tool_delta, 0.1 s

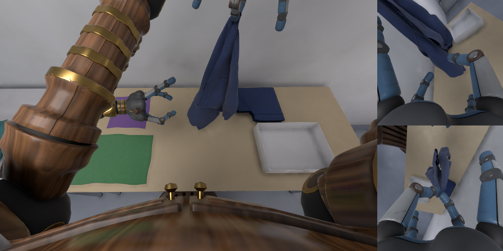R 131 224 461, 0 100 0, 44 1 90, 0, tips 0 -11 173, 122 0 175, 1 9 172, -116 0 177. L -81 548 388, 93 28 24, 25 0 -97, 59, tips 0 39 179, 146 0 157, 0 -40 179, -146 0 157. Base. Camera 1704, 0 89 46, 100 0 0

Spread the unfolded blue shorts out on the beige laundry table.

R499500499500500500500t500518487i500500499m499475480r500500500 L506503523495498502492t500498500i500500501m500502500r500500501
